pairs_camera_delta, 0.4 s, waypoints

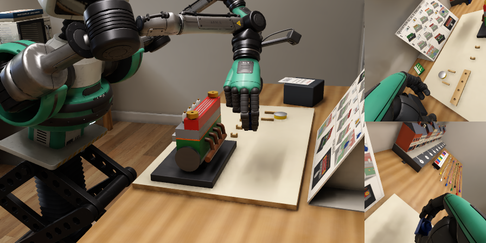R 153 0 890, 7 94 33, -26 34 -91, 28, tips 15 25 124, 24 68 125, 6 67 125, -9 40 58, -21 40 53. L 223 -259 1389, 6 94 34, -62 -23 75, 35, tips 16 -22 124, 23 -72 125, 6 -72 125, -9 -40 66, -21 -39 60. Base. Camera 1256, -6 -94 -34

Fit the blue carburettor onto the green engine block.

R: position x=-74 y=-52 z=+28 rotation rx=+0.4 ry=-2.1 rz=+0.4 grip=-14 thumb thumb_x=+3 thumb_y=+35 thumb_z=-14 index index_x=-2 index_y=-18 index_z=-6 middle middle_x=-1 middle_y=-18 middle_z=-7 ring ring_x=+0 ring_y=+1 ring_z=-1 little little_x=+0 little_y=+1 little_z=-1 | L: position x=+0 y=+0 z=+0 rotation rx=+0.0 ry=+0.0 rz=-0.1 grip=-1 thumb thumb_x=+0 thumb_y=+0 thumb_z=+0 index index_x=+0 index_y=+0 index_z=+0 middle middle_x=+0 middle_y=+0 middle_z=+0 ring ring_x=+0 ring_y=+0 ring_z=-1 little little_x=+0 little_y=+0 little_z=+0 | base forward=+0 left=+0 turn_left=+0.0
